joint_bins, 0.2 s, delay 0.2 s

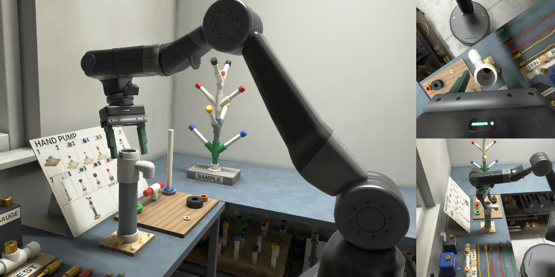R joints -24 49 47 8 103 -155, 597 199 263, -36 -1 -93, 1 100 -1, 75. Torso joints 470. Base. Camera -146 614 476, 72 -67 -20, -67 -74 6

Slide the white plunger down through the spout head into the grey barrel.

140 126 121 139 131 161 174 128 128 128 128
